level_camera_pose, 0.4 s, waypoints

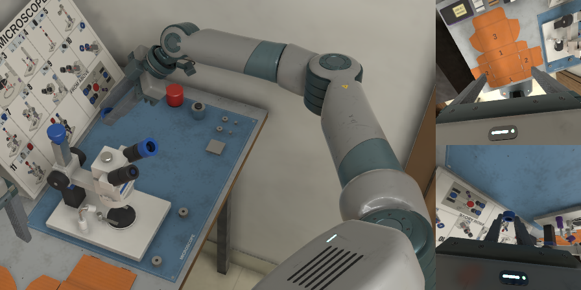R -246 1088 1007, -67 73 -11, 24 7 -97, 34. L -343 876 494, 0 100 0, 55 0 84, 128. Base. Camera 1969, 0 77 64, 100 0 0
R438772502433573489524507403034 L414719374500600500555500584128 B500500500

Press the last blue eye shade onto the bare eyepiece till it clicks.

R441748480433571476560532426024
